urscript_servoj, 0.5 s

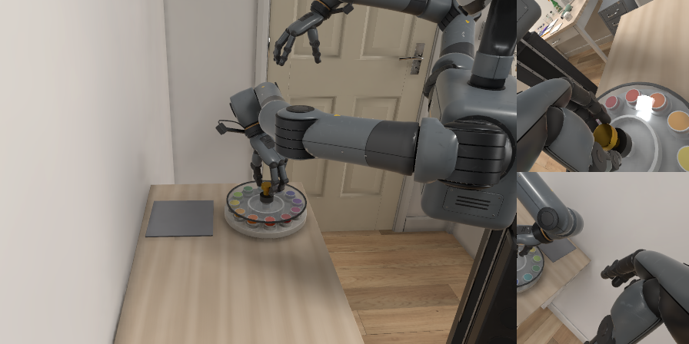R joints 37 119 -16 115 132 -61 -12, 492 -340 368, 1 1 -100, 82 57 1, 96, tips 17 -13 122, 29 106 123, 6 107 125, -18 107 121. L joints 87 12 -77 64 113 -111 -136, 494 -55 95, 0 -2 -100, 89 -45 1, 35, tips 17 -21 124, 26 -73 125, 6 -72 125, -13 -42 58. Torso joints 617. Base. Camera 234 920 666, 25 -85 -47, -95 -30 4
servoj([0.6456, 2.0845, -0.2863, 2.0001, 2.2959, -1.0682, -0.2038]) # right
rq_move(0) # right
set_thumb([0.017, -0.013, 0.122]) # right
set_index([0.029, 0.106, 0.123]) # right
set_middle([0.006, 0.107, 0.125]) # right
set_ring([-0.018, 0.107, 0.121]) # right
servoj([1.5118, 0.2112, -1.3505, 1.1183, 1.9765, -1.9302, -2.3654]) # left
rq_move(162) # left
set_thumb([0.017, -0.021, 0.124]) # left
set_index([0.026, -0.073, 0.125]) # left
set_middle([0.006, -0.072, 0.125]) # left
set_ring([-0.013, -0.042, 0.058]) # left
set_torso([0.617])
set_base([0.000, 0.000, 0.0000])

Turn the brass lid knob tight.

servoj([0.6476, 2.0850, -0.2844, 1.9974, 2.2981, -1.0723, -0.2041]) # right
servoj([1.4147, 0.5512, -1.3062, 1.4298, 2.1457, -1.3818, -1.4868]) # left
rq_move(151) # left
set_thumb([0.017, -0.019, 0.124]) # left
set_index([0.026, -0.075, 0.124]) # left
set_middle([0.006, -0.075, 0.124]) # left
set_ring([-0.013, -0.040, 0.066]) # left
set_torso([0.615])
set_base([0.000, 0.000, 0.0003])
